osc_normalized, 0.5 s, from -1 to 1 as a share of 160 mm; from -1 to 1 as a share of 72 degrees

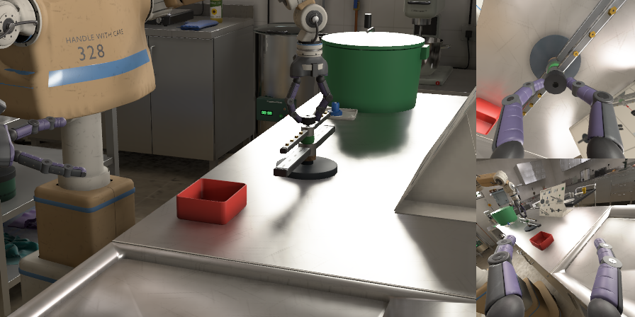R 372 -462 223, 56 82 -14, 75 -57 -34, 126, tips 0 -74 146, 0 74 147. L 488 254 135, 0 0 -100, 66 75 0, 31, tips 0 24 146, 0 -24 146. Base. Camera 1250 -1435 585, -47 83 -29, 87 49 0

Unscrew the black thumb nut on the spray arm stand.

[0.000, 0.000, 0.000, 0.000, 0.000, 0.000, -1.00, 0.000, 0.000, 0.000, 0.000, 0.000, 0.000, 0.002, 0.001, 0.002, 0.001, 0.001, 0.806, 0.74, 0.000, 0.000, 0.000, 0.000, 0.000, 0.000, 0.000, 0.000, 0.000]
